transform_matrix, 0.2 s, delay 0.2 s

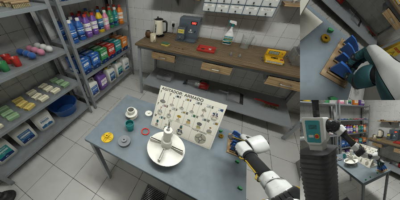R 327 -666 65, -4 -4 -100, 71 -70 0, 0, tips 16 40 123, 25 54 125, 7 54 125, -10 41 58, -21 40 52. Base. Head -18 42. Camera 70 -32 845, 71 -23 -67, -31 -95 0
matrix: 0.700 0.713 -0.041 0.327 0.712 -0.701 -0.035 -0.666 -0.054 -0.004 -0.999 0.065; gripper: 0.000; thumb: 0.016 0.040 0.123; index: 0.025 0.054 0.125; middle: 0.007 0.054 0.125; ring: -0.010 0.041 0.058; little: -0.021 0.040 0.052
base: 0.000 0.000 0.000
head: -0.313 0.734

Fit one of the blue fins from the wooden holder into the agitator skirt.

matrix: 0.390 0.908 -0.155 0.343 0.917 -0.398 -0.024 -0.616 -0.083 -0.133 -0.988 0.115; thumb: 0.020 0.078 0.100; index: 0.018 0.033 0.114; middle: 0.004 0.035 0.113; ring: -0.010 0.043 0.056; little: -0.021 0.041 0.051
